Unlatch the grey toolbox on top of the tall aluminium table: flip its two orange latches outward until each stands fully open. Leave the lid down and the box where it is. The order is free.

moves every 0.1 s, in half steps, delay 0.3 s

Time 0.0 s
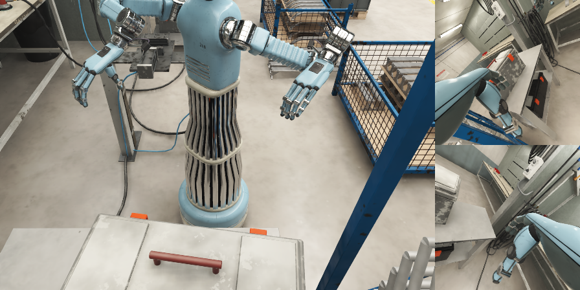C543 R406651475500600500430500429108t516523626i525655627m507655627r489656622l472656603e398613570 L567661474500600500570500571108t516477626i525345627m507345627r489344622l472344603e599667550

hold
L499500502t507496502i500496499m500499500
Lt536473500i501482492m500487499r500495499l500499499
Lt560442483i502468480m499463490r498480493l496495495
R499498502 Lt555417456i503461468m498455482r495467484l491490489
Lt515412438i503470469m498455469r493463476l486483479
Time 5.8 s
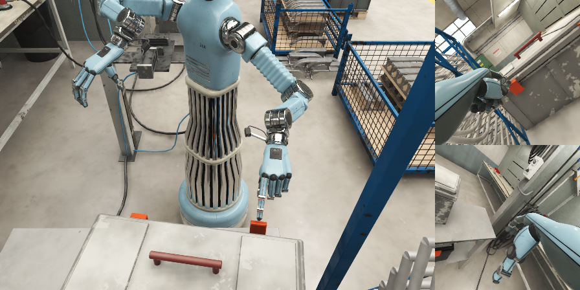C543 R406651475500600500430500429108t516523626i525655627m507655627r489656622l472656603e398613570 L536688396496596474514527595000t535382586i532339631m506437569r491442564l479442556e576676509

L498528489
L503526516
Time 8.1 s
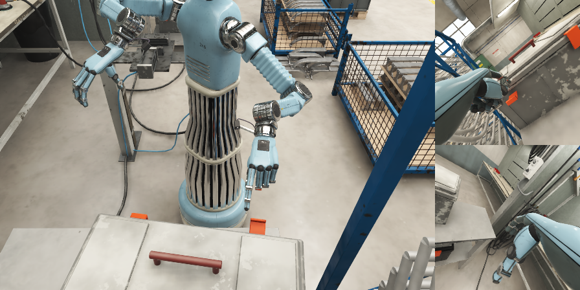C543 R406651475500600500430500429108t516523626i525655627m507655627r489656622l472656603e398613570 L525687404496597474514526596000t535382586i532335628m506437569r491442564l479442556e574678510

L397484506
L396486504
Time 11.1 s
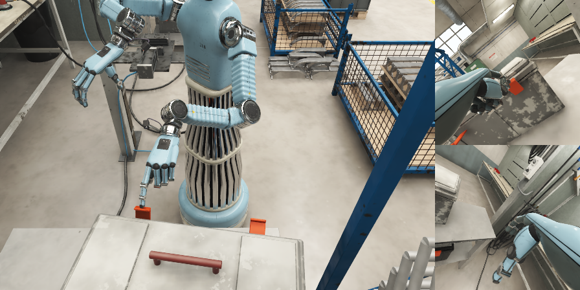C543 R406651475500600500430500429108t516523626i525655627m507655627r489656622l472656603e398613570 L455690408496596473514527595000t535382586i532336628m506437569r491442564l479442556e525684490

L494502464
L495518473
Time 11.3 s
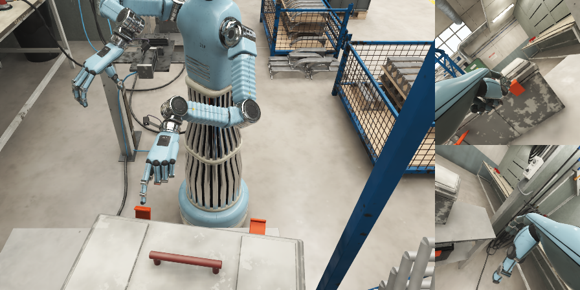C543 R406651475500600500430500429108t516523626i525655627m507655627r489656622l472656603e398613570 L455687408496596474514526595000t535382586i531340631m506437569r491442564l479442556e525683490

L497528490
L503528514
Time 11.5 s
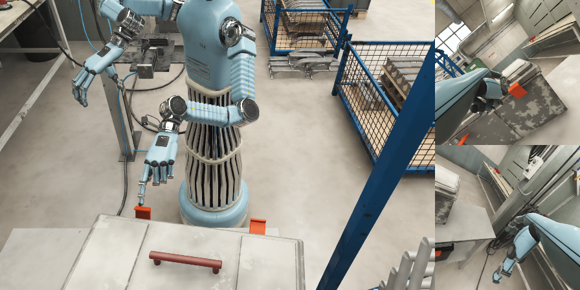C543 R406651475500600500430500429108t516523626i525655627m507655627r489656622l472656603e398613570 L454686405496597474514526596000t535382586i531335628m506437569r491442564l479442556e523681488

L506522534e523518513
L507526543
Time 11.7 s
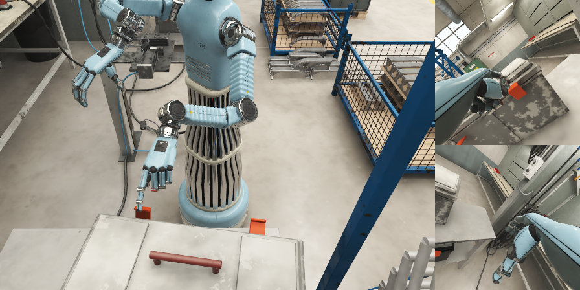C543 R406651475500600500430500429108t516523626i525655627m507655627r489656622l472656603e398613570 L454688402497597475514525596000t535382586i531334627m506437569r491442564l479442556e522680488

L506530541
L505534532i500501500
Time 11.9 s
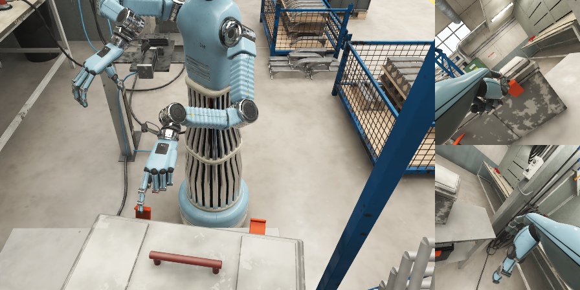C543 R406651475500600500430500429108t516523626i525655627m507655627r489656622l472656603e398613570 L454691404496597474514526596000t535382586i531333627m506437569r491442564l479442556e523682489

L502534522
L501534513i501501501
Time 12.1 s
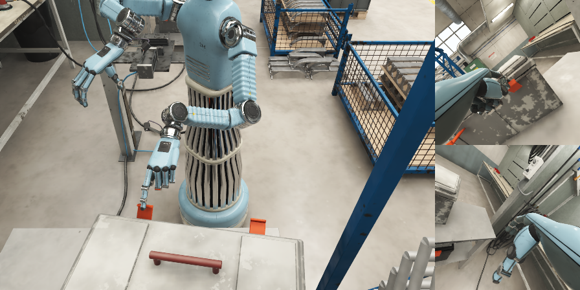C543 R406651475500600500430500429108t516523626i525655627m507655627r489656622l472656603e398613570 L455694409496596474514526595000t535382586i532333627m506437569r491442564l479442556e526684491

L500532506
L499520502
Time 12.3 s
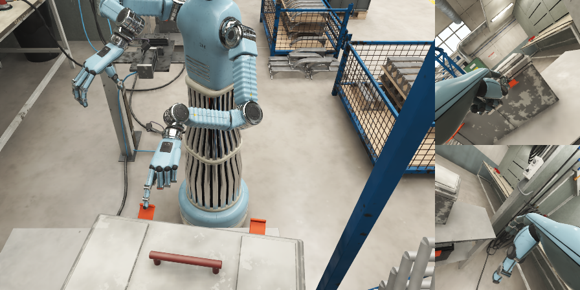C543 R406651475500600500430500429108t516523626i525655627m507655627r489656622l472656603e398613570 L456698412496596474514526595000t535382586i532333627m506437569r491442564l479442556e528687493

hold
L501506503
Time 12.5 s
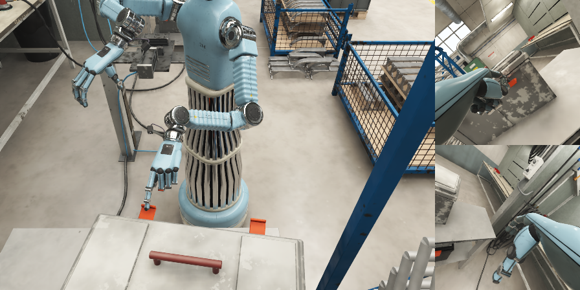C543 R406651475500600500430500429108t516523626i525655627m507655627r489656622l472656603e398613570 L456702413496597474514526595000t535382586i532332626m506437569r491442564l479442556e528689494

Li499505503
L501500503
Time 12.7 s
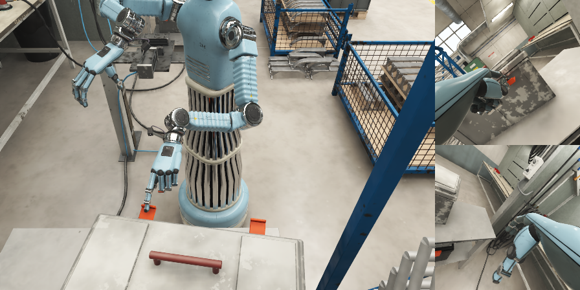C543 R406651475500600500430500429108t516523626i525655627m507655627r489656622l472656603e398613570 L456703413496596474514527595000t535382586i532330625m506437569r491442564l479442556e528690495

L500472504i499506504
L503442510i499507504
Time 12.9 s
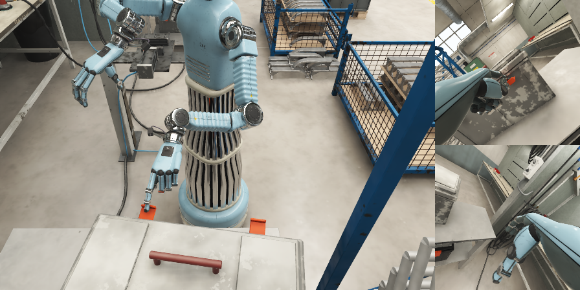C543 R406651475500600500430500429108t516523626i525655627m507655627r489656622l472656603e398613570 L456703413496596473514527595000t535382586i533330625m506437569r491442564l479442556e528690495

L514426520i500506503
L525430531i500499499e521478484
